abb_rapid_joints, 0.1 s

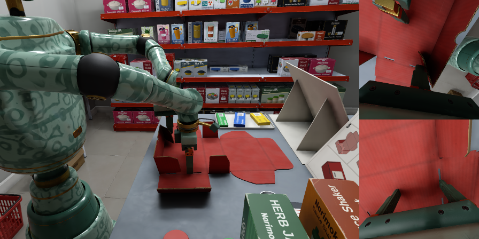R joints 94 5 -121 62 -97 73 -149, 548 -53 865, 1 0 -100, 5 -100 0, 99. L joints 93 24 -107 94 110 -85 14, 472 93 905, 0 0 -100, -99 -15 0, 0. Torso joints 349. Base. Camera 561 -675 1301, -6 91 -41, 100 5 -3
T_ROB_R: MoveAbsJ [94.2,5.0,-120.7,61.5,-96.9,72.8,-149.1], vmax, fine, tool0;
T_ROB_R: g_MoveTo 99.3;
T_ROB_L: MoveAbsJ [93.5,23.8,-107.4,93.7,110.5,-84.9,14.5], vmax, fine, tool0;
T_ROB_L: g_MoveTo 0.0;
Set_torso [348.7];
Set_base [0.0,0.0,0.0];

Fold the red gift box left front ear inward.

T_ROB_R: MoveAbsJ [92.8,4.3,-121.1,60.1,-97.2,72.2,-149.3], vmax, fine, tool0;
T_ROB_R: g_MoveTo 100.0;
T_ROB_L: MoveAbsJ [93.9,22.7,-108.5,97.1,109.1,-83.5,13.1], vmax, fine, tool0;
T_ROB_L: g_MoveTo 0.4;
